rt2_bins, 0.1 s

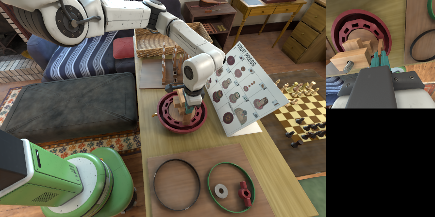R 622 -209 176, 0 0 -100, -44 -90 0, 8. Base. Camera 330 -452 705, 32 48 -82, 82 -57 -1

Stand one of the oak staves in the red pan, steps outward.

0 128 128 128 128 128 128 255 128 128 128
